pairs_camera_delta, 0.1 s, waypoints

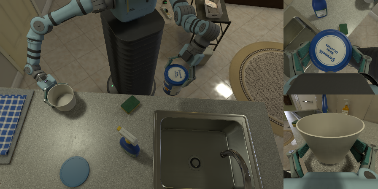R -425 23 1012, 71 70 -3, -66 65 -37, 112. L 151 -83 843, -44 67 60, -63 -70 33, 108. Camera 998, 5 -45 -89

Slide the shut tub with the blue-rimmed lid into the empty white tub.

R: position x=+57 y=-17 z=+4 rotation rx=+0.4 ry=-6.1 rz=-12.6 grip=-9 | L: position x=+1 y=-2 z=-2 rotation rx=+0.0 ry=-0.2 rz=+0.4 grip=-6
